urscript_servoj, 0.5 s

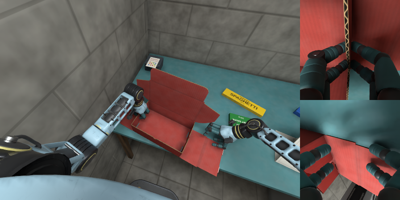R joints 44 46 -75 68 -69 55 -74, 461 -198 828, -4 60 -80, -29 -77 -57, 57, tips 19 -36 119, 19 37 119, -19 36 119, -19 -37 119. L joints 14 12 -18 87 17 -91 -85, 474 186 844, 8 -7 -99, 21 98 -5, 0, tips 18 6 130, 19 -6 129, -19 -7 129, -19 6 128. Torso joints 821. Base. Head 17 54. Camera 120 22 1512, 57 18 -80, 30 -95 0
servoj([0.7707, 0.7953, -1.3177, 1.1791, -1.2126, 0.9642, -1.2893]) # right
rq_move(125) # right
set_thumb([0.019, -0.036, 0.119]) # right
set_index([0.019, 0.037, 0.119]) # right
set_middle([-0.019, 0.036, 0.119]) # right
set_ring([-0.019, -0.037, 0.119]) # right
servoj([0.2456, 0.2009, -0.3078, 1.5170, 0.3049, -1.5923, -1.4863]) # left
rq_move(255) # left
set_thumb([0.018, 0.006, 0.130]) # left
set_index([0.019, -0.006, 0.129]) # left
set_middle([-0.019, -0.007, 0.129]) # left
set_ring([-0.019, 0.006, 0.128]) # left
set_torso([0.821])
set_base([0.000, 0.000, 0.0000])
set_head([0.3045, 0.9357])

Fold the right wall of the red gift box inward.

servoj([0.7778, 0.8263, -1.3141, 1.2128, -1.2112, 0.9739, -1.2773]) # right
rq_move(114) # right
set_index([0.019, 0.045, 0.121]) # right
servoj([0.2465, 0.2015, -0.3078, 1.5151, 0.3049, -1.5904, -1.4873]) # left
set_thumb([0.018, -0.015, 0.117]) # left
set_index([0.019, 0.024, 0.109]) # left
set_middle([-0.019, 0.021, 0.111]) # left
set_ring([-0.019, -0.020, 0.111]) # left
set_base([0.000, 0.000, 0.0001])
